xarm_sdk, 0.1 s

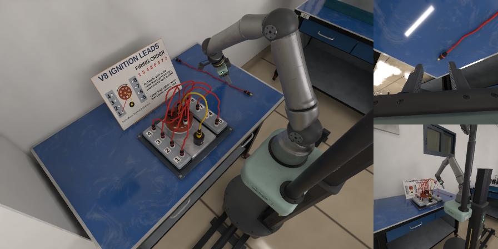R 476 -118 956, -32 -37 -87, 79 -61 -3, 45. Base. Camera 19 626 1768, 41 -40 -82, -70 -72 0
arm.set_servo_cartesian([475.8, -117.8, 955.8, -178.0, 29.6, 53.1])
arm.set_gripper_position(350)
base.move(0.0, 0.0, 0.0)

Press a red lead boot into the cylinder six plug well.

arm.set_servo_cartesian([465.2, -139.8, 944.2, -178.2, 34.6, 44.9])
arm.set_gripper_position(389)
base.move(0.0, 0.1, 0.0)
